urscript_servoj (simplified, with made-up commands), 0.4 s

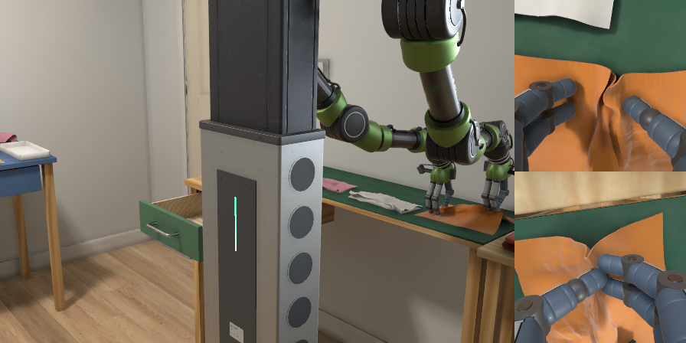R joints -14 36 55 -13 -53 -160, 726 -82 842, -1 0 -100, -100 4 1, 0, tips 0 -3 140, 12 6 143, -12 7 144. L joints -12 36 47 -13 -44 -161, 723 97 797, -1 0 -100, 100 2 -1, 41, tips 0 30 145, 12 -29 147, -12 -29 147. Torso joints 644. Base. Camera -820 -828 1337, 63 74 -24, 76 -64 0
right: servoj([-0.2414, 0.6204, 0.9570, -0.2230, -0.9168, -2.7860])
right: rq_move(255)
right: set_thumb([0.000, -0.003, 0.140])
right: set_index([0.012, 0.006, 0.143])
right: set_middle([-0.012, 0.007, 0.144])
left: servoj([-0.2170, 0.6255, 0.8170, -0.2190, -0.7759, -2.8017])
left: rq_move(171)
left: set_thumb([0.000, 0.030, 0.145])
left: set_index([0.012, -0.029, 0.147])
left: set_middle([-0.012, -0.029, 0.147])
set_torso([0.644])
set_base([0.000, 0.000, 0.0000])

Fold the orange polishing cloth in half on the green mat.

right: servoj([-0.2410, 0.6240, 0.9504, -0.2228, -0.9146, -2.7857])
right: set_thumb([0.000, 0.013, 0.130])
right: set_index([0.012, -0.008, 0.136])
right: set_middle([-0.012, -0.010, 0.135])
left: servoj([-0.2158, 0.6307, 0.7970, -0.2187, -0.7656, -2.8003])
left: rq_move(165)
left: set_thumb([0.000, 0.035, 0.146])
left: set_index([0.012, -0.033, 0.147])
left: set_middle([-0.012, -0.033, 0.147])
set_base([0.000, 0.000, -0.0004])
